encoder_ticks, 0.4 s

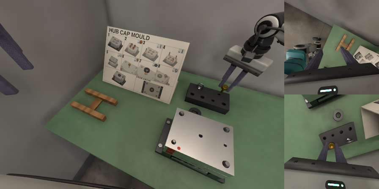R joints 98 43 -105 71 -82 83 -106, 567 -322 124, 1 -1 -100, 73 68 0, 26. L joints 148 69 -117 116 120 -107 -27, 331 329 329, 0 0 -100, 96 28 0, 77. Torso joints 363. Base. Head 7 50. Camera 146 9 527, 63 7 -77, 12 -99 0
3163,2535,855,2857,1114,2988,842,26,3737,2838,721,3373,3415,830,1742,77,363,0,0,2048,2124,2622

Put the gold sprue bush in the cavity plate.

3240,2610,848,3132,1126,3021,875,0,3738,2838,722,3371,3416,829,1741,77,362,0,0,2048,2122,2622
